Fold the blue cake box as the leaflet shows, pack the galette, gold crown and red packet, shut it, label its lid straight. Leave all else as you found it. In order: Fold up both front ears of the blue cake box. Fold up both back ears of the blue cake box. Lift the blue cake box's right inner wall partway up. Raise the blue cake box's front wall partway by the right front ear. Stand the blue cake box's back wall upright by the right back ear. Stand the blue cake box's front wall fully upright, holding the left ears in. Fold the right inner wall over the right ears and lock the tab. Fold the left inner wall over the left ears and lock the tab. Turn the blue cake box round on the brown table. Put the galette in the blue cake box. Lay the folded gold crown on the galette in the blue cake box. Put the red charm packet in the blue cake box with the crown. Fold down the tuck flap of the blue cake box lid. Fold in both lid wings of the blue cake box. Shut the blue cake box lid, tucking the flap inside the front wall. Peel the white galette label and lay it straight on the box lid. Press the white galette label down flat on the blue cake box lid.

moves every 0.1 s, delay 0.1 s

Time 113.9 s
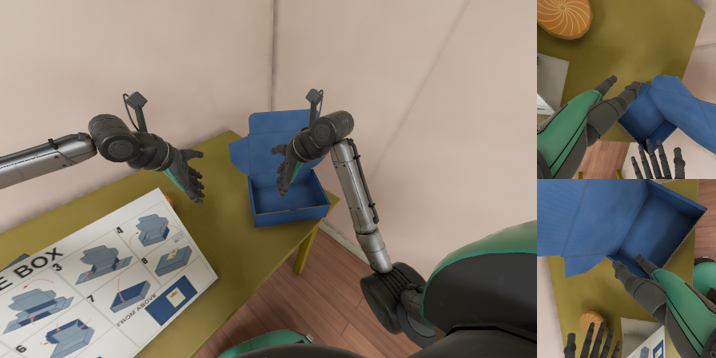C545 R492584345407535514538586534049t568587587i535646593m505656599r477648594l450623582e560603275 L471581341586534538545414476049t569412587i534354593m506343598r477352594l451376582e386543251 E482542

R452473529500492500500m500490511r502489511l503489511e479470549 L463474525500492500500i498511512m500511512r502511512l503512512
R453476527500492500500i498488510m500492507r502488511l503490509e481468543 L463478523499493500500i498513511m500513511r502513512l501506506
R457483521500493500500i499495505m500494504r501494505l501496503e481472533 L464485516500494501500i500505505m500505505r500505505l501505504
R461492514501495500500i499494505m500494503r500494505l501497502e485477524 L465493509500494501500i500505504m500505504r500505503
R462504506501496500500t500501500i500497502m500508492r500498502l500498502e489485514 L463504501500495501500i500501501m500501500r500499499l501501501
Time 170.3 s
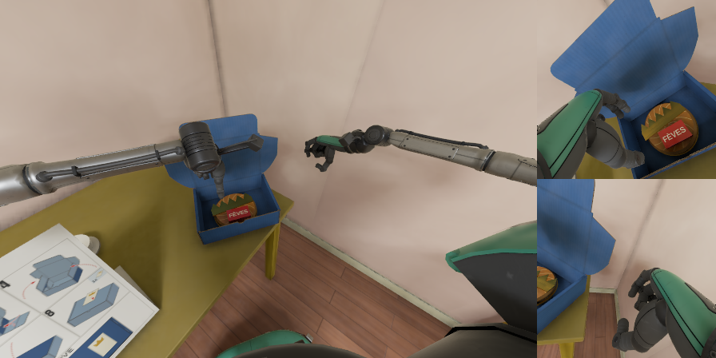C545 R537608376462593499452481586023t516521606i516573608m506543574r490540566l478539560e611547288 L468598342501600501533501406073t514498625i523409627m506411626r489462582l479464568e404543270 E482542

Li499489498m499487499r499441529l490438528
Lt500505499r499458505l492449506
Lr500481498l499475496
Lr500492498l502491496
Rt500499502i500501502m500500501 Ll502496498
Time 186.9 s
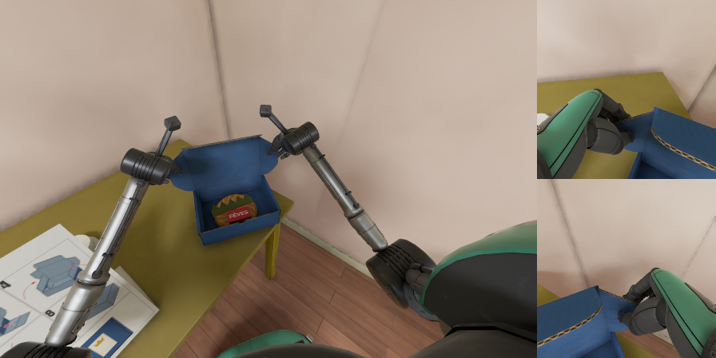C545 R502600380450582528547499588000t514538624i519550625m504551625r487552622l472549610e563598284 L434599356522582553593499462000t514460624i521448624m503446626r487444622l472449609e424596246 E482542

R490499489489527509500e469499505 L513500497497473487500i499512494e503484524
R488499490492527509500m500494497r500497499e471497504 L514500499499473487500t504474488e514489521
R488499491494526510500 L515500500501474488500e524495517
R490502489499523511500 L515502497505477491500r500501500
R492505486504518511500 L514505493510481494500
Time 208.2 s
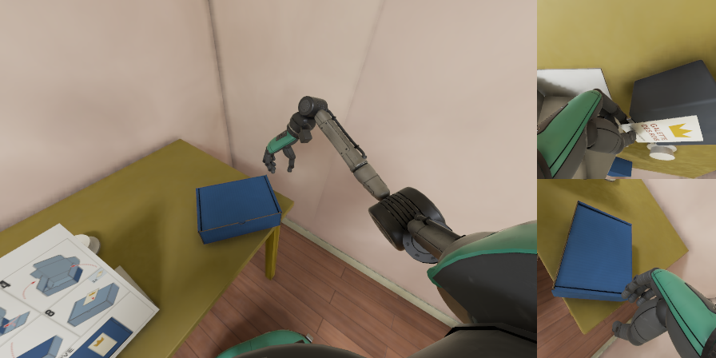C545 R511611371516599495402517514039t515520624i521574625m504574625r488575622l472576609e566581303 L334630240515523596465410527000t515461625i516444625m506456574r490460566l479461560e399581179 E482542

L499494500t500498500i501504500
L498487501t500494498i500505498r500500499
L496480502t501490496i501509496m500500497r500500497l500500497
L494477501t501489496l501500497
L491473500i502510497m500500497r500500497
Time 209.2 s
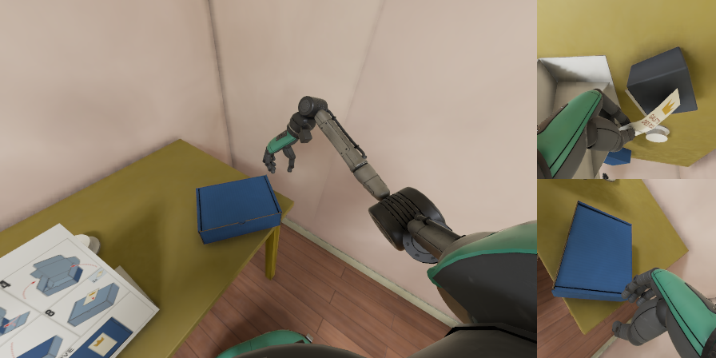C545 R511611371516599495402517514039t515520624i521574625m504574625r488575622l472576609e566581303 L328611240515523596465410527000t515457624i517447625m506456568r491460561l479460555e395575178 E482542

Lm500500497r499499498l500499498
Lm500500497r499499498
L500499501500500501500i502512495l500499499
L490484509503499505500i501513495m500499498r500499499l500499499
L479466520507498510500t501487495
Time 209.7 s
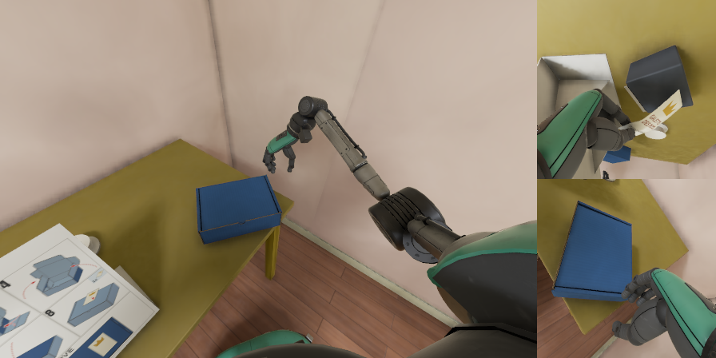C545 R511611371516599495402517514039t515520624i521574625m504574625r488575622l472576609e566581303 L328609240515523596465410527000t515457624i517447625m506456564r490459557l479459552e394575179 E482542

L478457528509499512500r500498499e489490508
L485460531509500512500i503513494
L501469534506504511500
L518479537504507509500
L532487541502511508500
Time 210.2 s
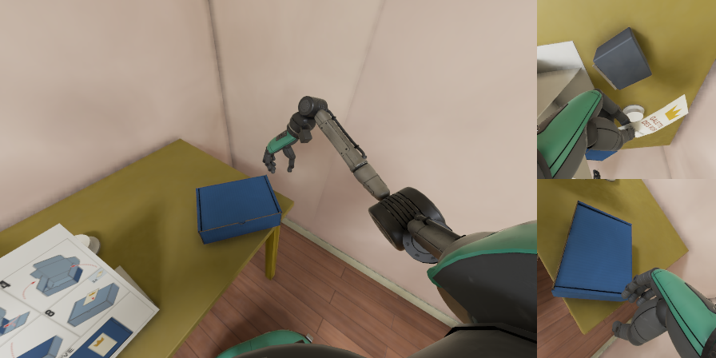C545 R511611371516599495402517514039t515520624i521574625m504574625r488575622l472576609e566581303 L320590254512513598483403515000t515457624i518447625m506455563r490457556l478458551e390572182 E482542

L541492542500513507500
L545495543499514507500
L547496543499514507500e499501503
L547495543499515507500e495496505
L547495543499515507500
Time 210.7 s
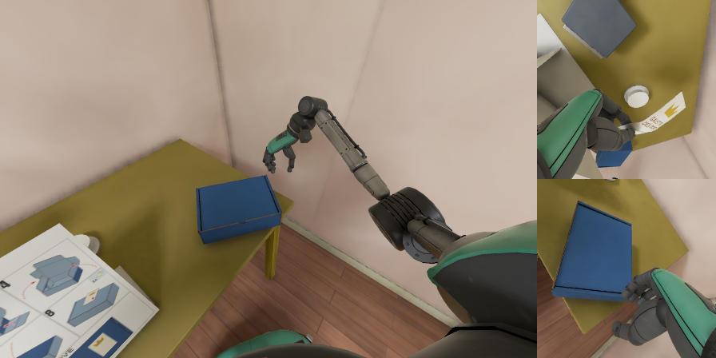C545 R511611371516599495402517514039t515520624i521574625m504574625r488575622l472576609e566581303 L342586277532516594501401517000t515457624i519447625m506455563r490457556l478458551e391575184 E482542

L546495543499515507500
L546495544499515507500
L546495544499514507500
L547494544499514507500t502487495i500513495
L546494543499514507500
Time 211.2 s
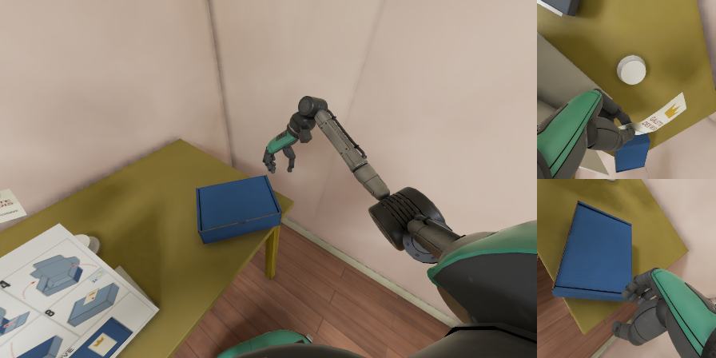C545 R511611371516599495402517514039t515520624i521574625m504574625r488575622l472576609e566581303 L367583300553523582518403516000t515457624i519447625m506455563r490457556l478458551e385569191 E482542

L544495542499514507500
L544495542499514507500
L545495544499514507500
L547494545499514507500
L548494545499514507500
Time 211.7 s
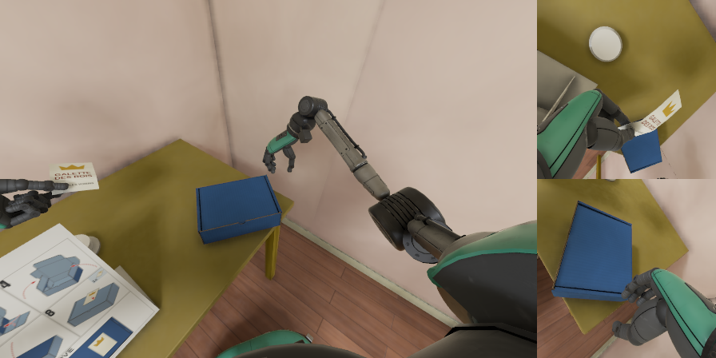C545 R511611371516599495402517514039t515520624i521574625m504574625r488575622l472576609e566581303 L392581322568532565534407511000t515457624i516447625m506455563r490457556l478458551e380565212 E482542

L548494545499514507500
L548494545499514507500
L548494544499514507500
L548494544499514508500
L548495544499513507500
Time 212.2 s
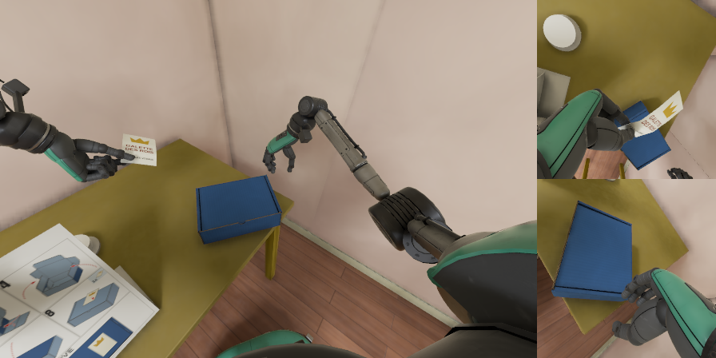C545 R511611371516599495402517514039t515520624i521574625m504574625r488575622l472576609e566581302 L417578345578543545547412502000t515457624i516447625m506455563r490457556l478458551e390567244 E482542

L548495543499513507500
L546498537498511504500
L543502530496508501500
L539509520493504496500
L536514510490500492500
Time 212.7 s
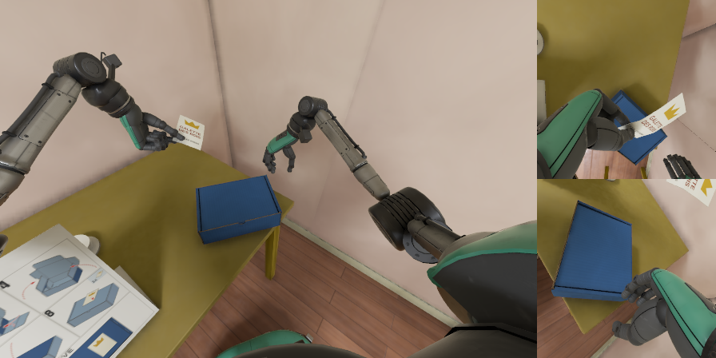C545 R511611371516599495402517514039t515520624i521574625m504574625r488575622l472576609e566581302 L442577365582552525554416495000t515457624i516447625m506455563r490457556l478458551e409557270 E482542

L533520499487496488500
L530524490484492484500
L527530482482489480500
L526532477481487478500e500533487
L525533474480486478500e495533482
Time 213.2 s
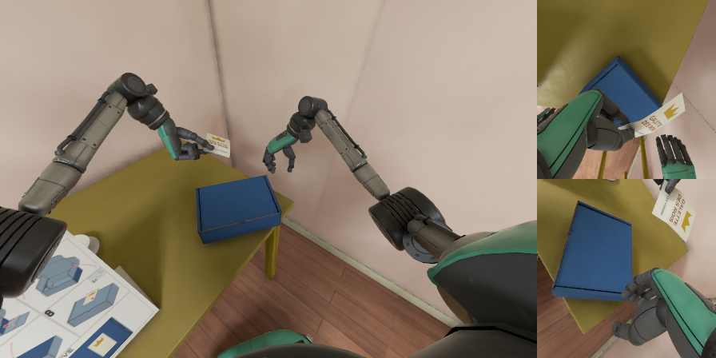C545 R511611371516599495402517514039t515520624i521574625m504574625r488575622l472576609e566581302 L460587364591536521532407520000t515457624i516447625m506455563r490457556l478458551e420561274 E482542

L525533474479486477500e496534479
L526533474479486477500e501537476
L527533474479486477500e506539474
L519522481485490484500
L508510491494496493500
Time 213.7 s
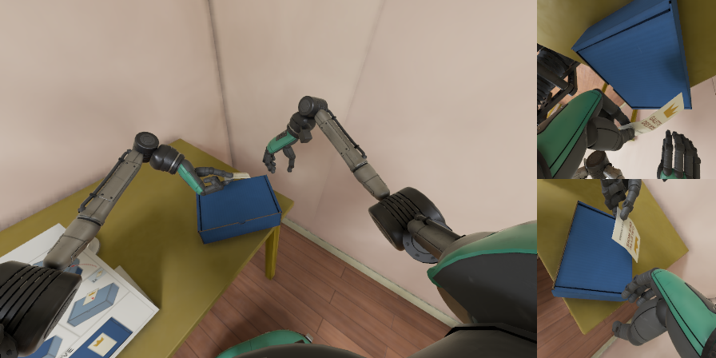C545 R511611371516599495402517514039t515520624i521574625m504574625r488575622l472576609e566581302 L474604351593508537485419557000t515457624i516447625m506455563r490457556l478458551e420580263 E482542

hold
hold
L500503501501500496500
L500507502502499492500
L499509502502498491500
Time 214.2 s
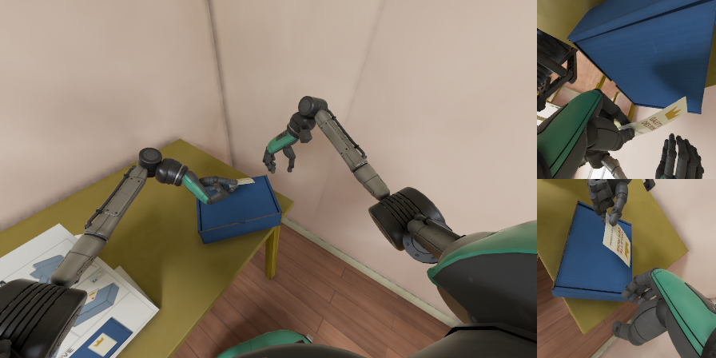C545 R511611371516599495402517514039t515520624i521574625m504574625r488575622l472576609e566581302 L476607349592502540476424560000t515457624i516447625m506455563r490457556l478458551e421584260 E482542

L499509501502498492500
L499509500500498495500
L500509499498499498500
L501509498497501500500
L502508497496503501500
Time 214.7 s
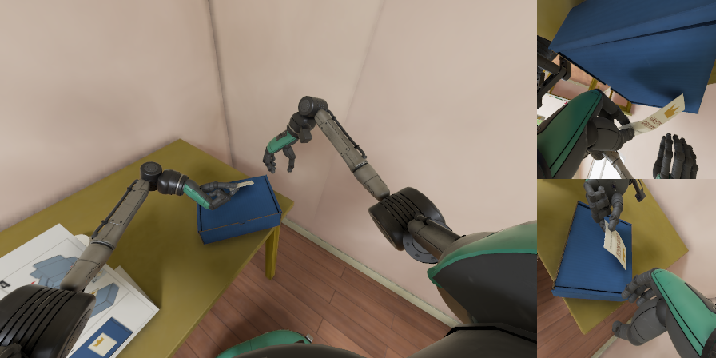C545 R511611371516599495402517514039t515520624i521574625m504574625r488575622l472576609e566581302 L475611350590491542466426558000t515457624i516447625m506455563r490457556l478458551e424586260 E482542

L501508496495504502500
L501508495495504503500
L502508495495504504500
L502506495495504503500
L501503497497503502500
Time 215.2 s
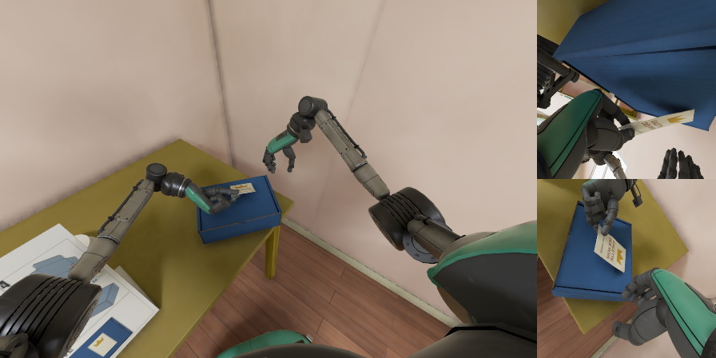C545 R511611371516599495402517514039t515520624i521574625m504574625r488575622l472576609e566581302 L476616348593498537472430566000t515457624i516447625m506455563r490457556l478458551e425583263 E482542

hold
hold
hold
R481506495 L500500499500499500500
R463512490 L500500498500498500500
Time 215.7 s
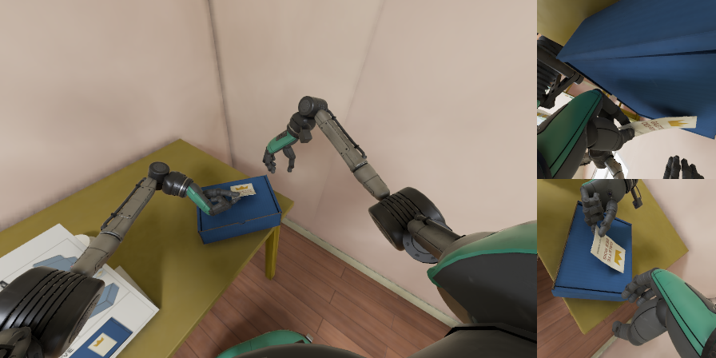C545 R511611371516599495402517514039t515520624i521574625m504574625r488575622l472576609e566581302 L477617347594501534475432569000t515457624i516447625m506455563r490457556l478458551e426582264 E482542

R453516487 L499500498500497500500
R453515487 L499500498500497500500
R453515487 L500499498500497500500
R458514489 L501499498
R473509493 L500500498500499500500
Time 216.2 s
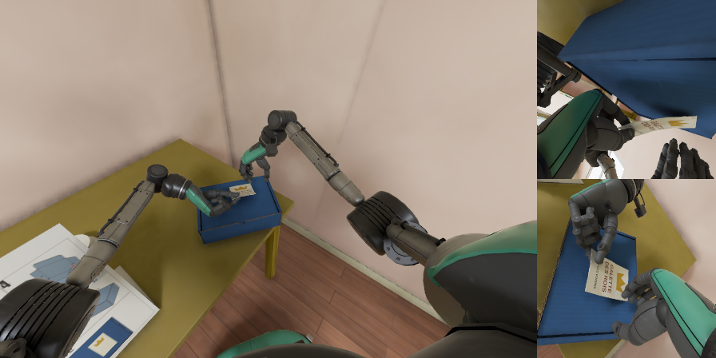C545 R489618365516599495402517514039t515520624i521574625m504574625r488575622l472576609e554583302 L477617346592501539472432568000t515457624i516447625m506455563r490457556l478458551e425585261 E482542

L500500499
hold
hold
hold
R500504500 L500500500
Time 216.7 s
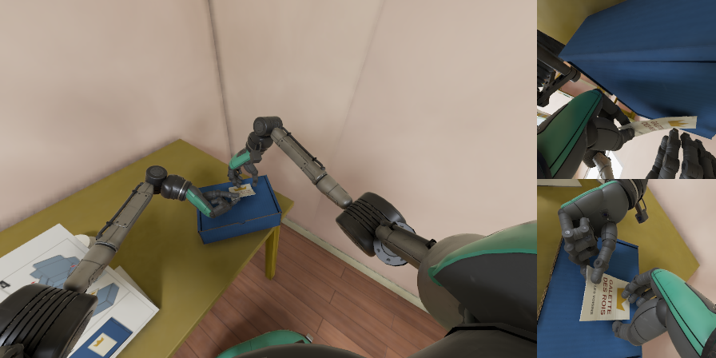C545 R482621363516599495402517514039t515520624i521574625m504574625r488575622l472576609e550584301 L477617346592501540472432567000t515457624i516447625m506455563r490457556l478458551e424586260 E482542

R500508500
R500511499 L500500501
R500510500500499500500 L500501502
R500510500 L500502502
R500509500 L499502502
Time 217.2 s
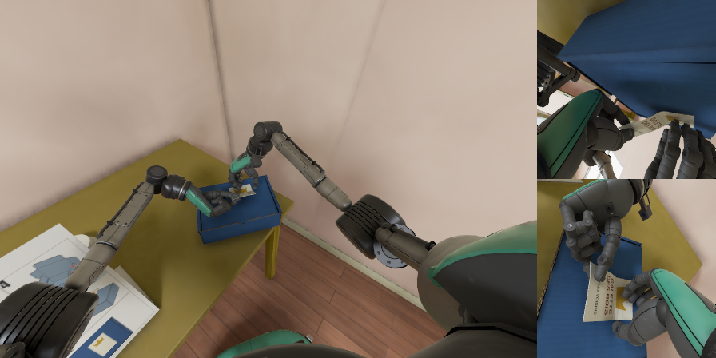C545 R482625363516599495402517514039t515520624i521574625m504574625r488575622l472576609e550585301 L477617346592501540471432567000t515457624i516447625m506455563r490457556l478458551e424586260 E482542

hold
hold
Ri500503501m499503501
hold
hold
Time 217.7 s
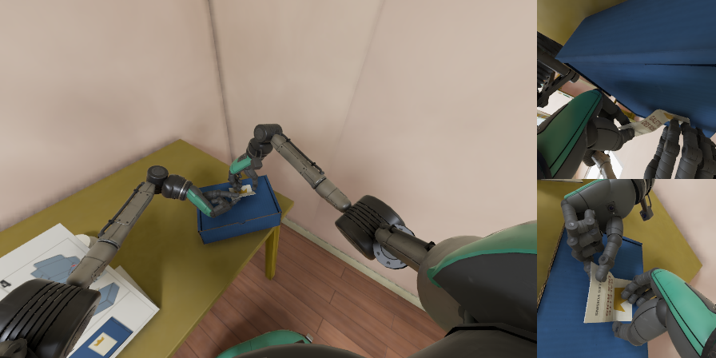C545 R481626363515599496402515514038t515519624i521572625m504572625r488575622l472576609e550585301 L476618347592501540472432567000t515457624i516447625m506455563r490457556l478458551e425585261 E482542

Ri500504501m500504501
Ri501504501 L499501501
L499501502
Ri501505501m500504502
hold
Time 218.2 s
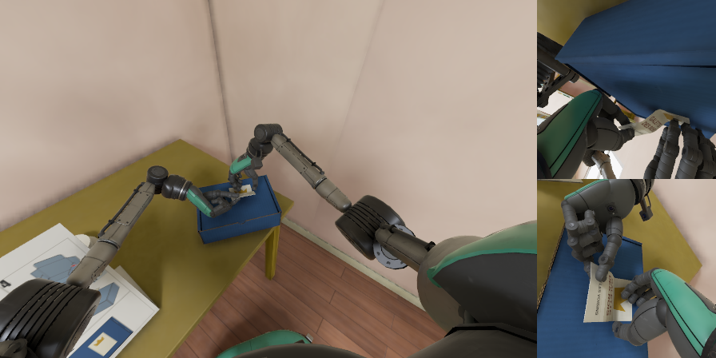C545 R481626363515599496402515514039t515519624i521573625m504573625r488575622l472576609e550585301 L476618347592501540472432567000t515457624i516446625m506455563r490457556l478458551e425585262 E482542

hold
L499500501t502494498i501507498
Ri500506500 L499499501t499500500i500501500
Rm500504501 L499498500t500501500i500499500
Rm500505502 Lt500502500i500498500
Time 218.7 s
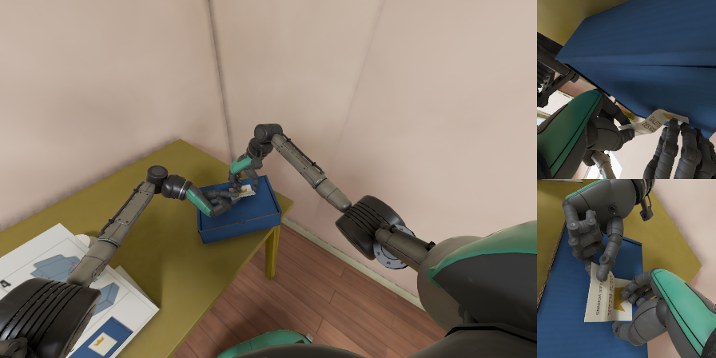C545 R481626363515599496402515514039t515519624i521573625m504573625r488575622l472576609e550585301 L476618347592501540472432567000t514457624i516446626m506455563r490457556l478458551e425585262 E482542

L500499500i500498500
Ri500505501 L500499500t500503500i499497500
L500499499t501510500i499491499m500501504r500501502l500501501
Ri500505501 Lt501512500i499486499r500502506l500502505
Rm500506502 L500499499i499486499m500501508l500501504
